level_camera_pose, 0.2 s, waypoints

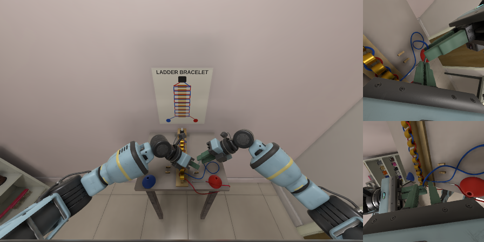R 94 502 314, -71 71 0, 71 71 0, 24. L 66 517 293, 71 71 0, 50 -50 -71, 3. Base. Head 0 40. Camera 621, 0 64 77, 100 0 0
R523625329429571500571571500024 L517629323571571500550450429003 B500500500 E500500

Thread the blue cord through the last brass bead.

R523625329429571500571571500000 L517629323571571500550450429000
